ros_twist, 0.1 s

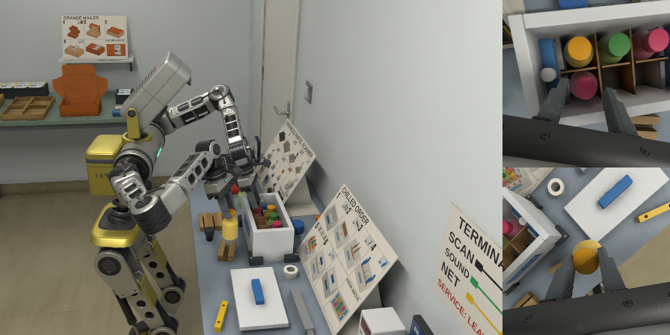R 375 -263 238, 32 -12 -94, -35 -94 0, 31. L 460 -15 134, 33 -8 -94, -18 -98 2, 46. Base. Camera 426 -1557 1019, 1 90 -44, 100 0 3

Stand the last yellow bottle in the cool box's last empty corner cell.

right_twist: {linear: {x: 0.079, y: 0.097, z: 0.003}, angular: {x: 0.00, y: 0.00, z: 0.35}}
right_gripper: {position: 0.000}
left_twist: {linear: {x: -0.025, y: 0.101, z: 0.135}, angular: {x: 0.06, y: 0.40, z: 0.08}}
left_gripper: {position: 0.046}
cmd_vel: {linear: {x: 0.000, y: 0.000}, angular: {z: 0.00}}
